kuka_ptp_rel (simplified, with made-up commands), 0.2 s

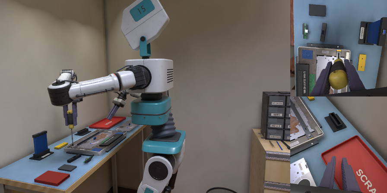R joints 2 44 3 114 -112 78 -32, 460 -275 72, 40 47 -78, 76 -65 0, 16. L joints 77 44 -71 108 -96 102 163, 440 194 159, 0 0 -100, 98 21 0, 33. Torso joints 378. Base. Camera -278 1112 449, 30 -94 -14, -95 -30 -2

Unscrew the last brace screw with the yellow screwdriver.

R: PTP_REL {A1 0.81, A2 -0.34, A3 -1.47, A4 0.97, A5 -1.09, A6 0.39, A7 1.88}
L: PTP_REL {A1 0.83, A2 0.19, A3 0.52, A4 0.30, A5 0.54, A6 0.74, A7 0.31}
L: GRIP(22.9)
